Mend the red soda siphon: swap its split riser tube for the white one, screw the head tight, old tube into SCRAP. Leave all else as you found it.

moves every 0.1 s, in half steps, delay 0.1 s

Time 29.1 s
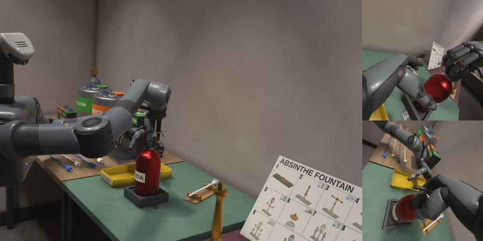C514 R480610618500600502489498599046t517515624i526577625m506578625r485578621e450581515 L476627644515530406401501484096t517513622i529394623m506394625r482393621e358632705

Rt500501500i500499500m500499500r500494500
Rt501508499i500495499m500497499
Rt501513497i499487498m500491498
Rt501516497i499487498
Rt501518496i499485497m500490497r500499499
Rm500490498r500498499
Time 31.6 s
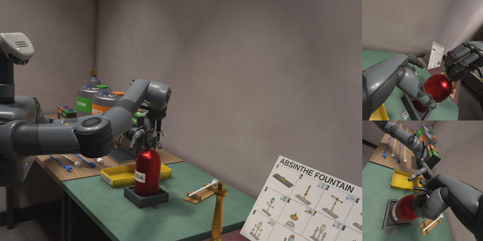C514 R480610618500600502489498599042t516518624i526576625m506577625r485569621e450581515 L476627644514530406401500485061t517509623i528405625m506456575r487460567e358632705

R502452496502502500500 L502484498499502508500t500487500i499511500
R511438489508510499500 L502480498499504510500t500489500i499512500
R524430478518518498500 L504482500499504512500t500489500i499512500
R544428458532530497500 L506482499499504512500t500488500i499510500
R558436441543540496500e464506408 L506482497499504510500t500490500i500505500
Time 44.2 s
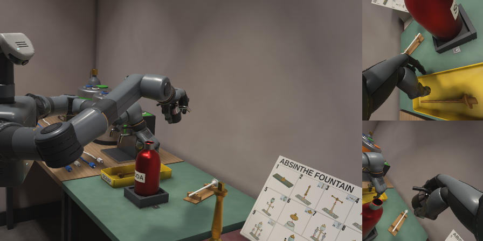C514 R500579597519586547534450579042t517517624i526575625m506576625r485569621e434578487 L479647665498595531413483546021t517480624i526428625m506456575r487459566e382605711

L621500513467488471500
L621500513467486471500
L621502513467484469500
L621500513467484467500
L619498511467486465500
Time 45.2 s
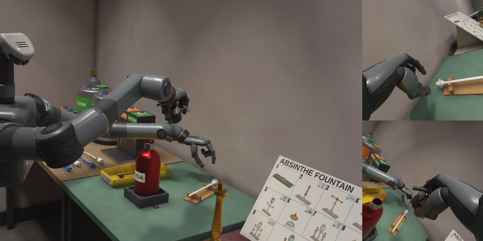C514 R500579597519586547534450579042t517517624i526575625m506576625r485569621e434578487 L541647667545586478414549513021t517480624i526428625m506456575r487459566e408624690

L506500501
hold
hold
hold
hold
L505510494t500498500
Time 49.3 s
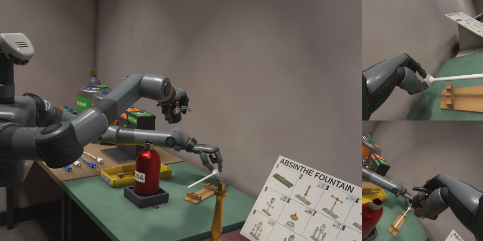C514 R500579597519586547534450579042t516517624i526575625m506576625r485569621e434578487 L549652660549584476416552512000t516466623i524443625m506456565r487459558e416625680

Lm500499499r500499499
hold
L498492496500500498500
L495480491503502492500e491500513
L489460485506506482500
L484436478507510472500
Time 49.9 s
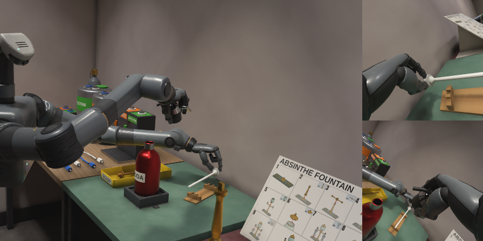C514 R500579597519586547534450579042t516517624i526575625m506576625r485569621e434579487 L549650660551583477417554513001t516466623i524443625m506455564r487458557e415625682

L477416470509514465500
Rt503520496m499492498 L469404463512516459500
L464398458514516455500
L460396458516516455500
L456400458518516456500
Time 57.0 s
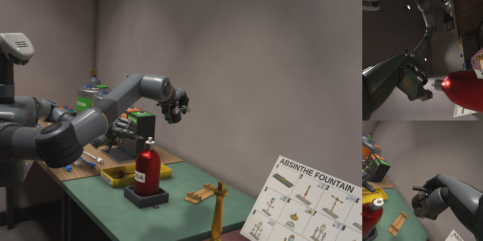C514 R500579597519586547534450579042t517517624i526575625m506576625r485569621e434578487 L466610629587507452534561571042t517494624i527413625m506456575r487459566e356613713

L509512513465498553500t500513497i501488498
L509512513465498555500t500507498
L509514513463498555500
L511514515465498553500
Rt501520496i500488498m499492498 L511512515465498553500
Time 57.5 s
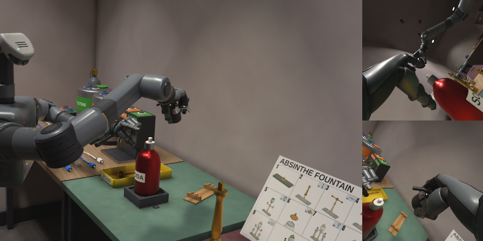C514 R500579597519586547534450579042t517517624i526575625m506576625r485569621e434578487 L469614633577534446492589545070t517513622i529395624m506456575r487459566e354614713

L511514515465498555500
L511514515465498555500
L513514515465496555500
L513514515465496555500
L512516517465498553500
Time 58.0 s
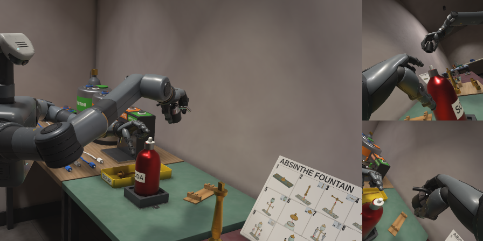C514 R500579597519586547534450579042t516517624i526575625m506576625r485569621e434578487 L471619636555549432445582514070t517513622i529395624m506456575r487459566e353614712

L512516517465498553500
L512518517467498555500
L512518519465498555500
L514516525465496553500
L513514527465496551500
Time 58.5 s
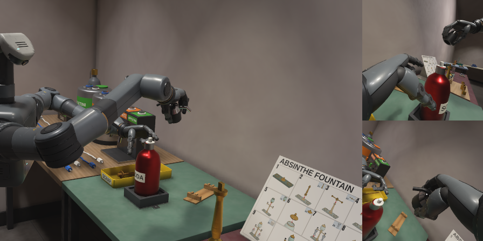C514 R500579597519586547534450579042t516517624i526575625m506576625r485569621e434578487 L474624639529545416410544492070t517513622i529395624m506456575r487459566e359596715

L510514521467496549500
L507512515474496538500
L503508508482498524500
L502504502491500513500
L500502500
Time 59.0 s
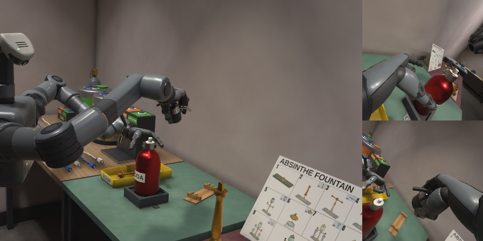C514 R500579597519586547534450579042t516517624i526575625m506576625r485569621e434578487 L476627643515532406401504485070t517513622i529395624m506456575r487459566e364586714

hold
hold
hold
Rt503520496i500489498m499492498 Lm500500504r500501501
Li500499500m500494522r500502514
Lm500471543r500487541
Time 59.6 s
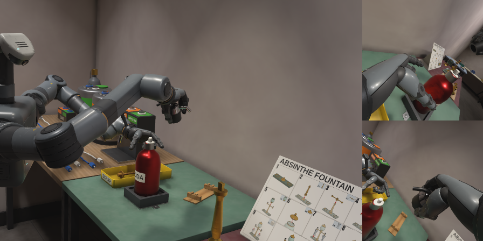C514 R500579597519586547534450579042t516517624i526575625m506576625r485569621e434578487 L476627643514531406401501485070t517513622i529395624m506457577r487460567e364586714

Lm500448544r497456553
Lm500447528r495439541
Lm500466510r496449517
Lm500481500r498473502
Lr499486498
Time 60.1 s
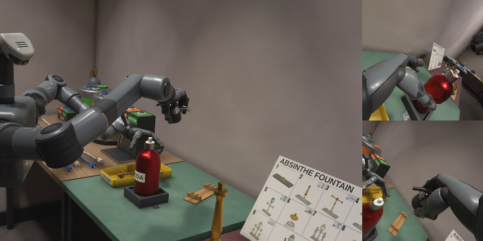C514 R500579597519586547534450579042t517517624i526575625m506576625r485569621e434578487 L476627643514531406401501485096t517513622i529394623m506401626r483403623e364586714

R498500502500498500500 Lm500494499
R489506513496490500500 L501500494
R475516528492480501500 L503504488
R457532550488462503500 L504508478
R442544565484446502500 L505512468
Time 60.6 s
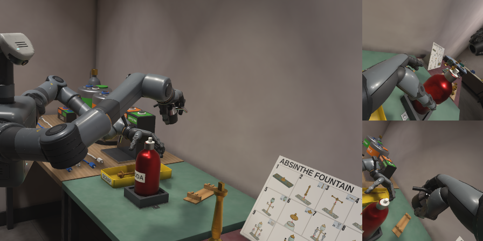C514 R496582601513588545525453585042t517517624i526575625m506576625r485569621e436579489 L476628641514531406401501485096t517513622i529394623m506393625r482394621e365587714

R438550562484440500500 L508512463
R441550553484440497500e536522566 L506514460
R457550534488454497500 L506512458
R472546519492472497500 L506512460500502500500
R485536507496486500500 L506512460
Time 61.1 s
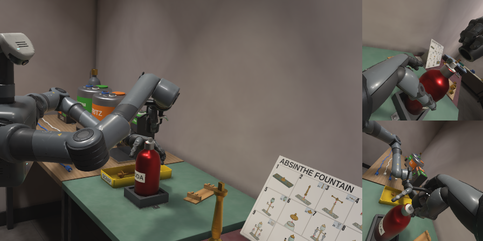C514 R481596615494594534480466592042t517517624i526575625m506576625r485569621e447586506 L478631631515530406401501485096t517513622i529394623m506393625r482394621e368600714

R496522502 L508512461
R500510500 L507510465
L505510468
L502508474500500498500
L502504482
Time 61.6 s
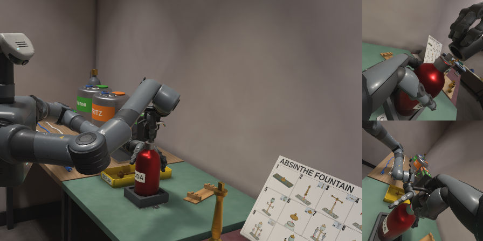C514 R480601616493594533477467591042t517517624i526575625m506576625r485569621e448589507 L479634621514531406401501486096t517513622i529394623m506393625r482394621e372616711

L501502492
hold
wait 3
Lt501500500
L500502498
hold
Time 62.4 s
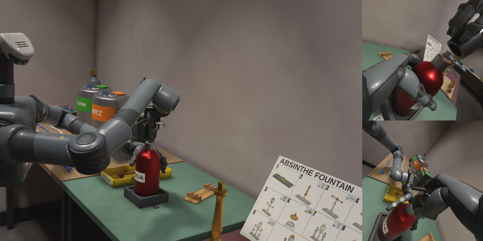C514 R480600615493594533477467591042t517517624i526575625m506576625r485569621e448589507 L480634620514530406401502486096t517513622i529394623m506393625r482394621e372619710

hold
hold
Lt499500500
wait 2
R498500500
R500506500 Lt500499500
R502514500 Lt500498501
R502524502
R500526502 Lt500500501
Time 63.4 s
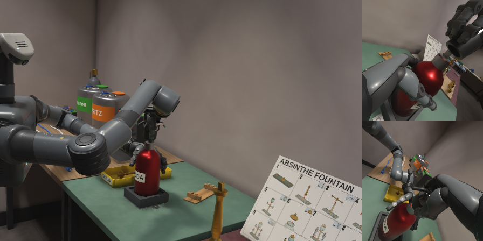C514 R481602616493594533477467591042t517517624i526575625m506576625r485569621e448590507 L480635619514530406401502485096t517513622i529393623m506393625r482394621e372620710

R500522502
R500514500498500500500 Lt500499500
R500508502
R499506508 Li500502501
R497504512498500500500 Lt501496502
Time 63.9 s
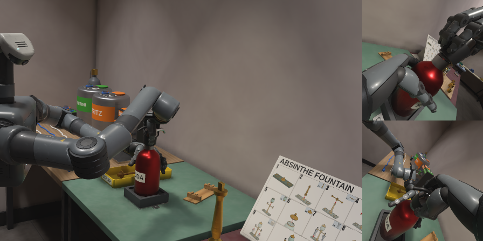C514 R481607616493595532477467592042t517517624i526575625m506576625r485569621e448592507 L480635620514530406401502486096t517515620i529393623m506393625r482394621e372620710

R495500514496500498500e503488510 Lt501495502
R493500513488500497500e504474516
R491500511482500494500
R495500510482498494500 Lt500497501
R501502510486498497500 L500500500
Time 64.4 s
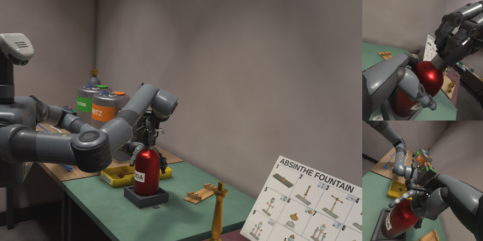C514 R480608618495597524476476594042t517517624i526574625m506575625r485569621e449588511 L480635619514530406401502486096t517513622i529395624m506393625r482394621e372620710

R505502509488500497500
R503500506488500497500
R500498504488500495500
R498498502486500495500 Li500501500
R498500500486500495500
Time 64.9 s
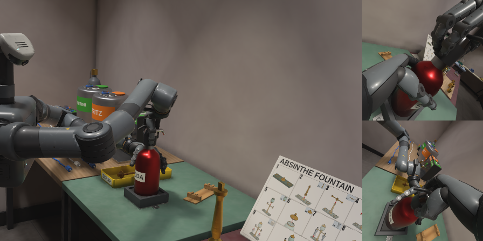C514 R480609619498599511475489596042t517517624i526574625m506575625r485569621e450584516 L480635620514530406401502486096t517512622i529394623m506393625r482394621e372619710

R498500498488500497500
R500502498492500497500 Li500499500
R500506498
R500510498 Lt500499500
R500510498500502500500
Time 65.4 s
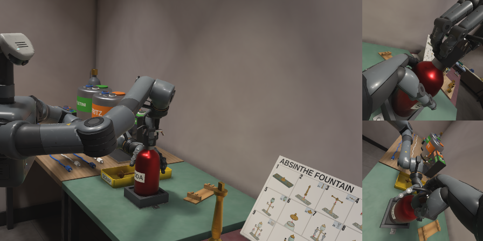C514 R480609619501600502475498597042t517517624i526575625m506576625r485569621e451581519 L480635620515530406401502485096t517512622i529394623m506393625r482394621e372620710

R500506500500512500500
R502504500500522502500
R504504498500536502500
R504504498500548500500e489478471 Lt500501500
R504504498500552500500
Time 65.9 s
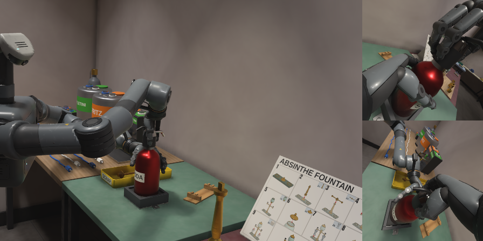C514 R480610619500600502490498600042t516518624i526575625m506576625r485569621e450581515 L480635620515530406401502485096t517511622i529394623m506393625r482394621e372620710

R504504498500554500500
R504504498500554500500
R504504498500552500500
R506504497500542500500e492478495
R506504497498530500500
